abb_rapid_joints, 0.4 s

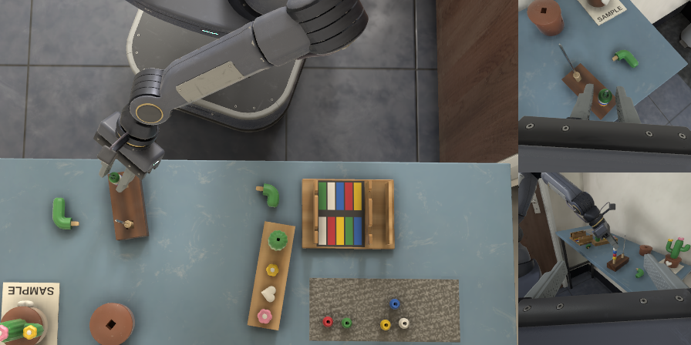R joints 92 12 48 102 50 98 50, 356 -316 277, 34 93 -11, 94 -33 11, 110. L joints -3 32 30 106 106 -33 58, 537 19 137, 59 -23 -77, -36 -93 0, 31. Torso joints 390. Base. Camera 604 321 1434, -12 -5 -99, -34 94 0
T_ROB_R: MoveAbsJ [91.9,11.7,48.2,102.4,50.5,97.5,49.8], vmax, fine, tool0;
T_ROB_R: g_MoveTo 110.0;
T_ROB_L: MoveAbsJ [-3.2,31.5,29.6,106.4,105.8,-33.3,58.3], vmax, fine, tool0;
T_ROB_L: g_MoveTo 30.9;
Set_torso [390.4];
Set_base [0.0,0.0,0.0];

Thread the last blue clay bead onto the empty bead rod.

T_ROB_R: MoveAbsJ [91.9,11.7,48.2,102.4,50.5,97.6,49.8], vmax, fine, tool0;
T_ROB_L: MoveAbsJ [0.4,25.0,33.1,108.7,112.3,-33.8,52.3], vmax, fine, tool0;
